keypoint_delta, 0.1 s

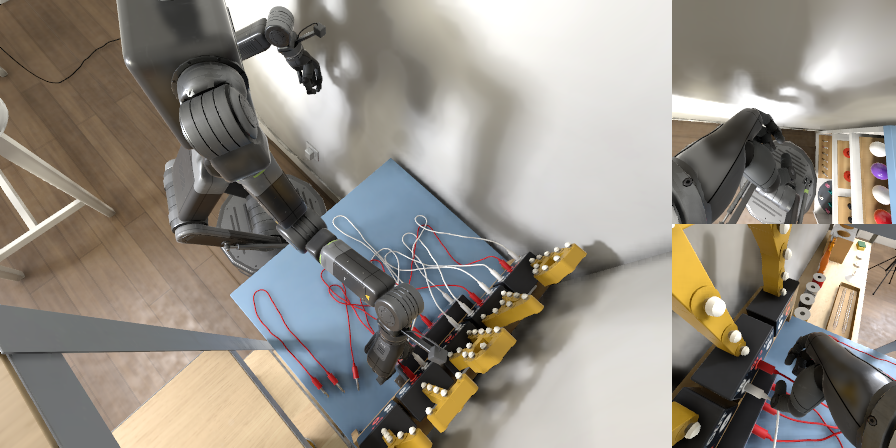R 172 830 -31, 47 87 -11, -65 26 -72, 15, tips 17 26 107, 17 68 107, 6 44 74, -10 40 66, -22 39 60. L -38 830 744, 22 77 -60, -32 -52 -79, 8, tips 18 -31 106, 18 -63 108, 7 -44 74, -10 -41 66, -21 -39 60. Base. Camera 940, 3 94 35, 100 -3 0

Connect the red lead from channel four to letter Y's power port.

R487489505497502490487502487t500500500i500500500m500500499r500500500l500500499 L500500500499498496501502503t501500500i500499500m500501500r500500499l500500500 B500500500
